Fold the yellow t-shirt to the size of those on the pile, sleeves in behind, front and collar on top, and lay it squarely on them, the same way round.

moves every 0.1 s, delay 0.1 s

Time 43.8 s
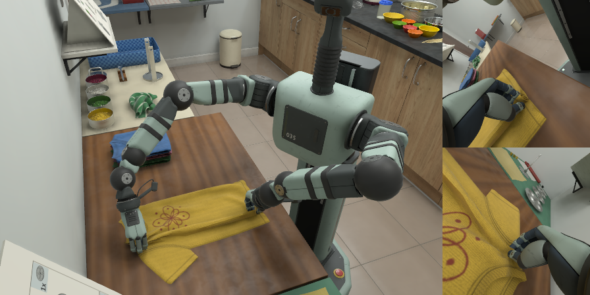C536 R440705408500600500535500406000t512538602i516549605m503550605r489545602e466622482 L526704439499600500533501405000t514462602i519451605m503452604r489454602e577615381

Lt504472482m501508496r500501500
Rr500499500 Li497521490
R501500502t505530481 L502501501
R501498502m501488494 L502499501
R500496503 L501497502
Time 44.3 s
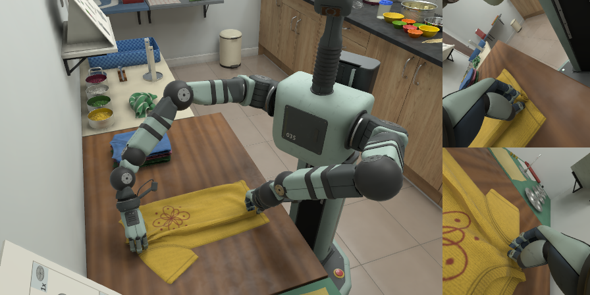C536 R440705409500600500535500406000t513538602i519549605m503550605r489545602e466622482 L526704439499600500533500405000t514461602i519450605m503452604r489455602e577614381

R500493503r500499500 L501494503
R500490504 L501491504
R500487505 L500489505
R499486505 L500488506e501496501
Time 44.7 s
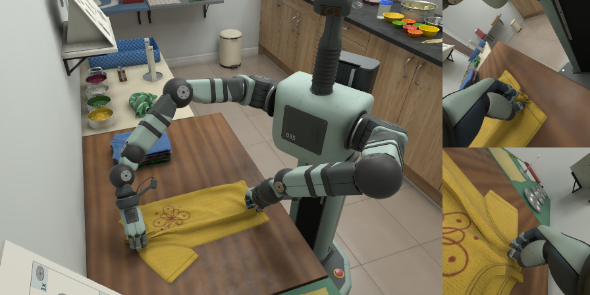C536 R440702410500600500535500406000t513538602i519549605m502550605r489544602e466619484 L526701440500600500533500405000t514461602i518450605m503452604r489455602e577612382

R499485506 L500487507e501496502
R499485507 L499485507e500494503
R498483508 L498484508
R498482510 L498484509
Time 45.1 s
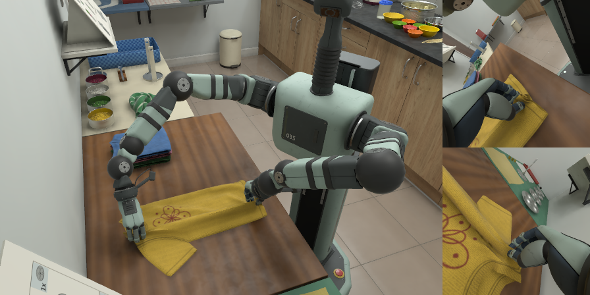C536 R439696412500600500535500406000t513538602i519549605m502550605r489544602e466614487 L525695443500600500533500405000t514461602i518450605m503452604r489455602e578609383

R498481511 L499484510
R498481511 L498482511
R497481513 L497482512
R496482514 L497482513
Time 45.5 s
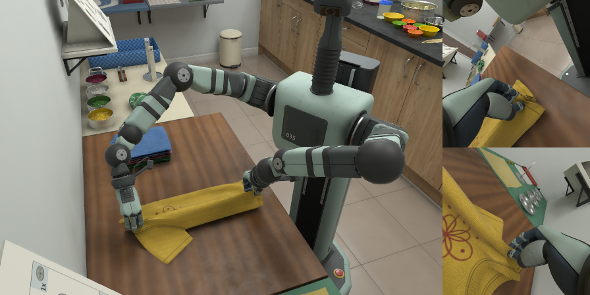C536 R437688417500600500535500406000t513538602i519549605m502550605r489544602e467609492 L523688447500600500532500405000t514461602i518450605m503452604r489455602e577605385

R496481514e499493514 L497483514
R496482515 L497484515
R496482516 L496484516
R496483517 L496484516
